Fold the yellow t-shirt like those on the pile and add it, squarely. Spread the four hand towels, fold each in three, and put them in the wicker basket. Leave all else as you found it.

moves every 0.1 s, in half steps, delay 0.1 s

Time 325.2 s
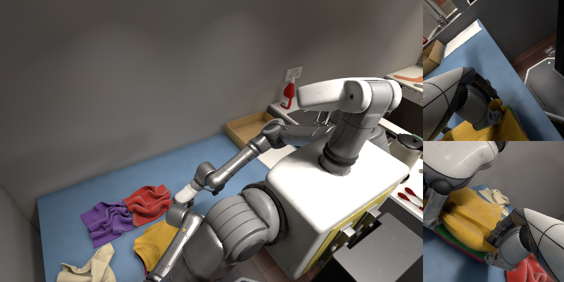C541 R483755411486599490420483443018t516533634i525568635m507567635r489567631e582668456 L503755382490599493419487443018t516467634i525433635m507432635r488433631e465694290

R511462506505500493500t499496500i500504500m500505500r500505500 L507464503505500493500t499505500i500495500m500495500r500494500
R511468504503500495500t499493500i500507500m500507500r500507500 L505470503t499506501i500493500m500493500r500493500
R507480503t499491499i500509500m500510500r500510500 L502482502502500498500t499506501i500492501m500492500r500492500
Ri500507500 Li500494500
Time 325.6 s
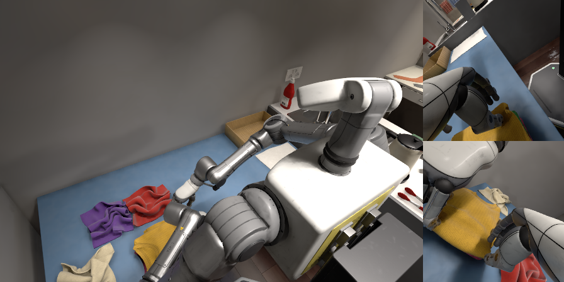C541 R484749413491599494419489443025t515530635i525571635m507571635r489572631e583664459 L504749383494600496419493442030t515473634i525427635m507427635r488426631e463692289

Rt499496500
hold
hold
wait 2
R502498500 L502498502
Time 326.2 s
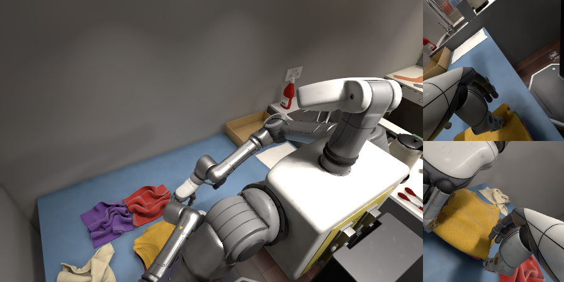C541 R484748413491599494419489442039t514523634i525578635m507579635r489579632e583663459 L504748383495600496419493442039t514477635i525421635m507421635r488421631e463691289

hold
hold
hold
R508490515502502498500r500501500 L491484495500496500500t500501500r500499500
R517478532502504498500t500499500i500501500m500501500 L478466491498494502500
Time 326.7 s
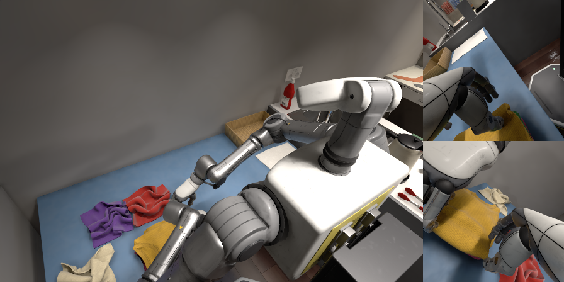C541 R484748413491599494419489442039t514523634i525578635m507579635r489579632e583663459 L504748384495600496419493442039t514477635i525421635m507421635r488421631e463691290

R526464549501506496500 L462448488499492504500i500499501m500499500r500499500
R532458562503510495500 L451436487497490505500e468462487
R537456567503510493500t500499500i500501500m500501500r500501500 L446432488495488505500t500501500i500499500m500499500r500499500
R543458564503510493500t500499500i500501500 L446436490495486505500
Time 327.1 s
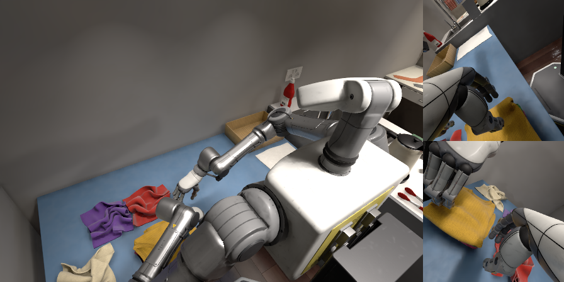C541 R489741423494600496416492446041t514522634i525579635m507579635r489580632e588657465 L496738381493600495422491438041t514477634i525420636m507421636r488420631e458685286

R546460560503510493500 L446444490495486505500t500502500m500499500r500499500
R549460555503510493500t500499500 L446450492493486507500i500499500
R556464548505510491500 L444458495493486507500
R561466543505510491500 L445464497493486507500
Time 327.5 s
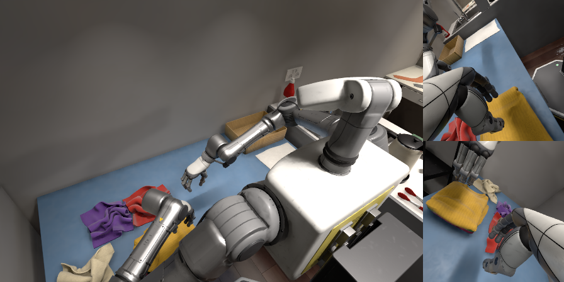C541 R499732438498600499412498453043t514521634i525580635m507580635r489581632e601647473 L483725379489599489431485430043t514479634i525420635m507420636r488419631e449673284

R565468538503510491500 L445468499491486507500
R567470538503508491500 L444470503489486510500
R569472538505508491500 L442472505489484510500
R569472538505510491500 L442474507489484510500
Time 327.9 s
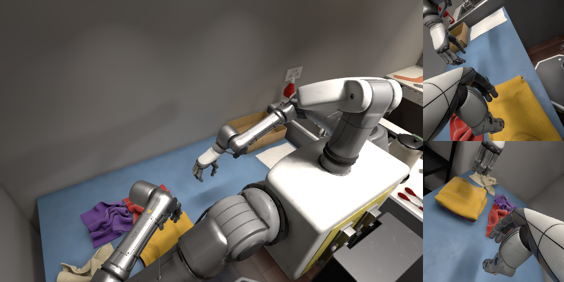C541 R511726446504600501409504459043t514521634i525580635m507580635r489581632e611641476 L472719379486598483438478425044t514479634i525420635m507419636r488419631e445668285

R571474537502510489500e551454512 L443476509487484510500e480486529
R575476539502510489500e548454509 L443480511485484510500
R577478538502510489500e556456505 L443484513485482510500
R576480535502508489500e551460502 L444488515485484510500
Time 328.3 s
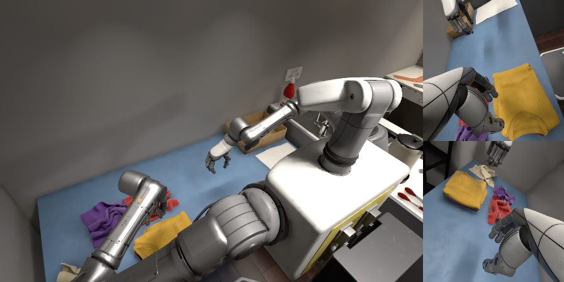C541 R526721454510599504407511466043t514521634i525580635m507580635r489581632e623633478 L459715380483594472449467420044t514479634i525419636m507419636r488419631e441664289

R563484527503506491500e538468500 L454492513487486508500
R548490519503506493500 L467494511491490506500
R526494510501504496500 L483496505494494503500
L496498499498498502500
